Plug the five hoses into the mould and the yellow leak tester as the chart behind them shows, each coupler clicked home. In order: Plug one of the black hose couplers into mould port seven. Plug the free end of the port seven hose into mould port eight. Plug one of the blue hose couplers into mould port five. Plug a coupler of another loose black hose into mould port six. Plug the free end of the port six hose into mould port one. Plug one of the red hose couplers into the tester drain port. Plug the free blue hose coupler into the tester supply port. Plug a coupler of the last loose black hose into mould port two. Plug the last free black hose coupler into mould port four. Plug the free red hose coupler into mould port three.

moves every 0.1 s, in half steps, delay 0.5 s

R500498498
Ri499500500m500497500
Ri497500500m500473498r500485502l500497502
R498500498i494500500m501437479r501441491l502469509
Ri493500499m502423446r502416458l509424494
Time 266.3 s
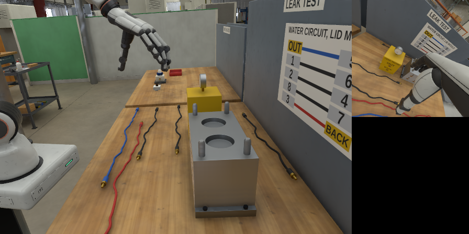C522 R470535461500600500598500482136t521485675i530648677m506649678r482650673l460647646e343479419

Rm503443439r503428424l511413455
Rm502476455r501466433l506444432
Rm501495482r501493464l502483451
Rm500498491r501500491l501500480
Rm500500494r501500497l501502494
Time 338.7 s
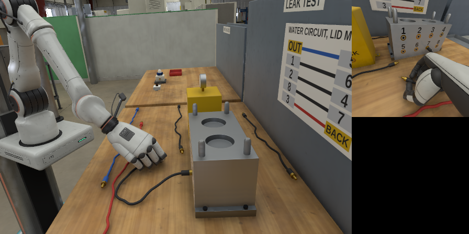C522 R476614435531588537576500435006t525546655i525585657m509562605r486557594l470556585e371483467

R498494501t501518492i503483491r500500496l501501496
R500478500499500498500t501518492i503483491m500500495r500500496l501501496
R501460497499502498500t502516493i503485492m500500495r500500496l501501496
R499450498t502512495i502489494r500501496
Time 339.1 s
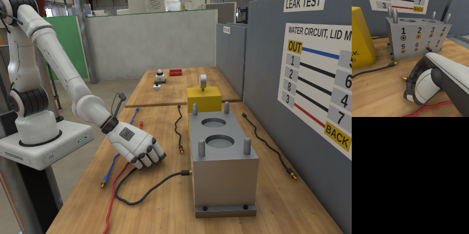C522 R476614435531588537576500435002t525548655i526581657m509562605r486557594l470556585e371483467

R500446496502500499500t502508497i502492496m500500496r500501496l500501497
R499448489506500499500t502510496i502490495m500500496r500501496l500501497
R495454480507502501500t502512495i502488494m500500496r500501496l500501497
R492460473508506503500t502514493i502486492m500501496r500501496l500501497
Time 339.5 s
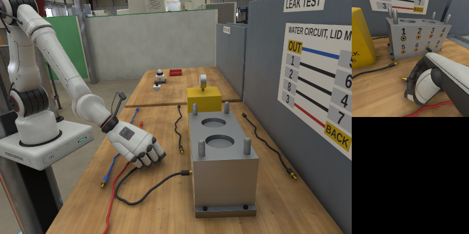C522 R477613435532588536576500435000t524550653i526579656m509561600r486557589l470556580e370483468

R493466466506510504500t503516492i503484491
R491472462507514506500t503514494i503486493m500502498r499502498l500501498
R492478460505516506500t502516493i503485491m500502498
R491482458503516507500t503518492i504483490r499502499
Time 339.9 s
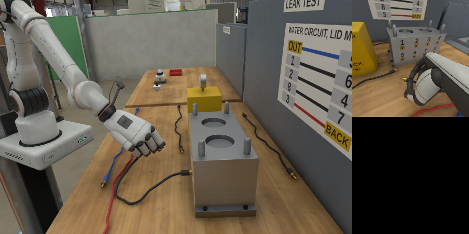C522 R477600434532586538575501434000t524550654i526580656m510561593r486558583l470558575e363480473

R491486458503518507500r500502499
R490488456503520507500t503519492i504482490
R492490455503520507500
R492492455501520506500
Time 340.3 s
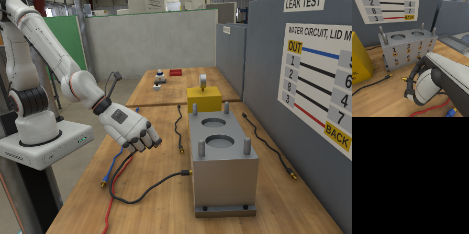C522 R475594426533586540569507428000t525550654i526580656m510563590r486559580l469559573e360480473

R492494455501522506500
R492496455501522506500
R492498455500522504500
R492498455500522504500
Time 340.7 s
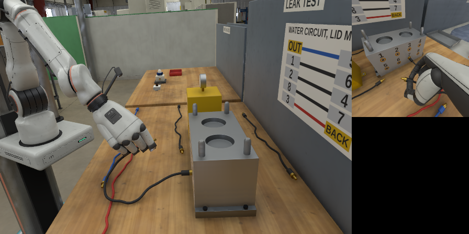C522 R473591417534586538558513419000t524550654i526580656m510564589r486561579l469559572e361480472

R493498457500522504500
R495500456498522505500
R497502457497522504500
R498504459496520502500
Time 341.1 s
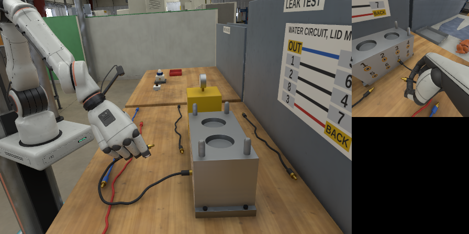C522 R472590406535587534543517411000t524551654i526580657m510564589r486561579l469559572e362480470

R501506460496520502500
R504508461496522502500
R509510463496522500500
R514516465496520500500
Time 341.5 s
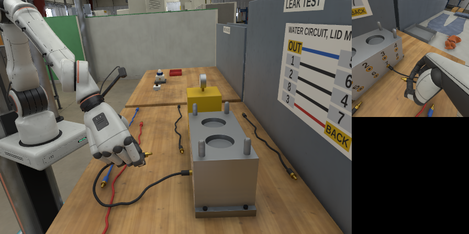C522 R471590396538588528527518406000t524551654i526580657m510564589r486561579l469559572e365481468

R529524467496518497500
R546534472496516497500
R557540480497510499500
R563540493497504499500
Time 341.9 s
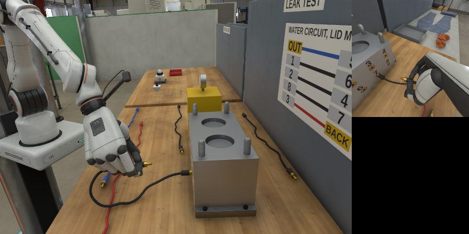C522 R472592386541589520512517402000t524551654i526580657m510564589r486561579l469559572e369483465

R555530500
R543516502
R525506501
R510502502
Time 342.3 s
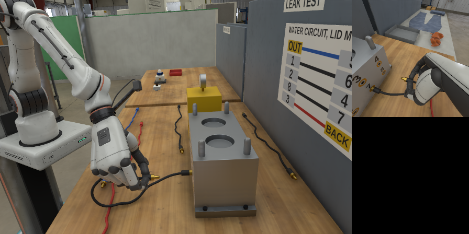C522 R480598379544589513499515401000t524551654i526580657m510564589r486561579l469559572e379488458

R501498502t504514494i503485492
Rt503510496i502489494m500500499r499501498l500501499
Rt503508497i502491495r499501499
Ri501491495
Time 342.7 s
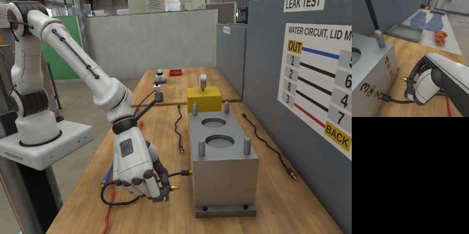C522 R490604378544589512499514401000t524551654i526580657m510564589r486561579l469559572e385492456

Rm500500501l501499501
hold
hold
hold
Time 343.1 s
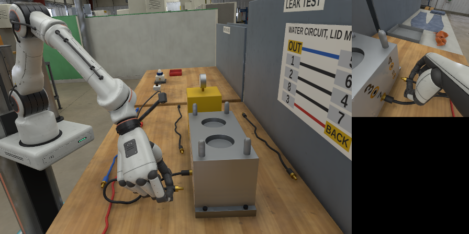C522 R492604378544589512499514401001t525550654i526580657m510564588r485562578l468560571e386493455

R503500501500498496500
R510500502501494493500
R512502501500494491500
R513500500498494492500
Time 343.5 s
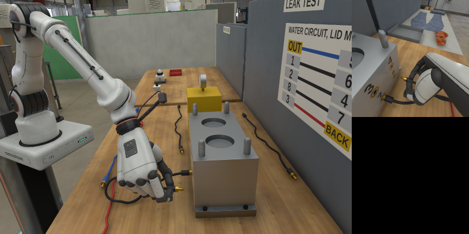C522 R492604378544589512499514401001t526550655i526580657m510564589r485562579l468559572e386493455

R514500502t501510496i502490495
R518498500t501509496i502491495
R516498501
R512498501
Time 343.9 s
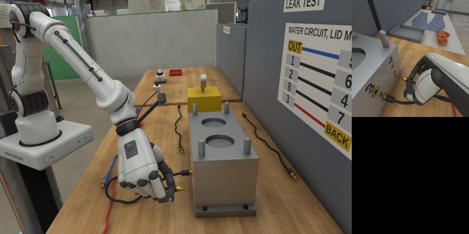C522 R493605378546588513501514401001t526550655i526580657m510564589r485562579l468559572e386493455

R507498501
R504498500
hold
hold
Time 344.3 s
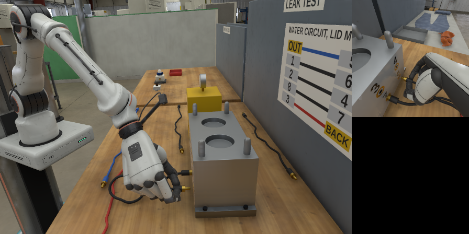C522 R497605378549586514504514401001t526550655i526580657m510564589r485562579l468559572e388494454

R500496500i502490494
Rt501511495i502488493
Rt501509496i501490495
Rt501512495i502488494
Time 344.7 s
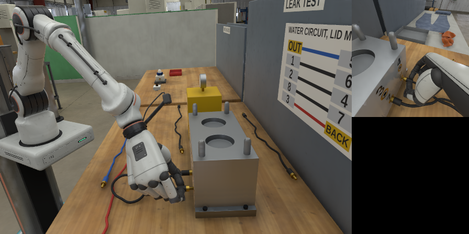C522 R499605378549586514504514401001t526550655i526580657m510564589r485562579l468559572e389495454

Rt502509497i502491496
Rt502512495i503487493r500499501
R501498502t502515493i503484491
R504498503t503519491i504481489
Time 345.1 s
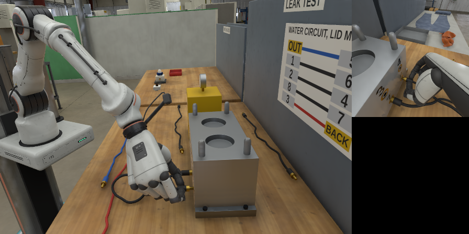C522 R499605378549586514504513401001t526550655i526580657m510564589r485562579l468559572e389495454

R508498503500504500500t503522489i504478486
R514498502500506500500t504525487i506476484
R518498505500506500500t504528485i506474482
R518498505500506500500t505530483i507471479r500501499
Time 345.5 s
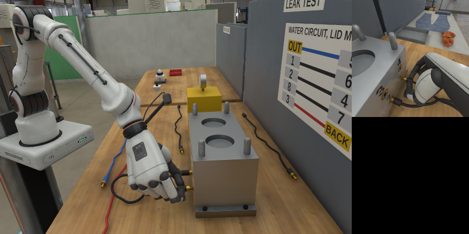C522 R499605378549586514504513401001t526550655i526580657m510564589r485561580l469559572e389495454

R522496505500504500500i507471480
R527496505
Rt506530483
R518496505
